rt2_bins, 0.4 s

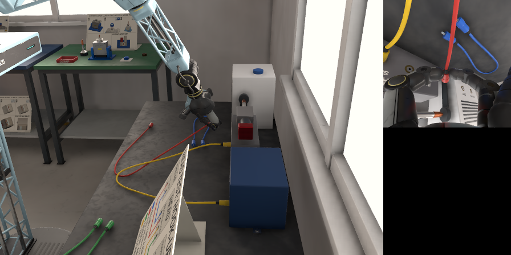R 835 189 86, 25 35 -90, -68 73 9, 7, tips 0 -18 156, 30 126 155, 0 12 158, -30 126 155. Camera 910 -1201 749, -10 90 -43, 100 9 -4

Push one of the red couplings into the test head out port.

0 146 123 125 100 133 77 255 128 128 128 128 128 128 128 128 128 128 128 128
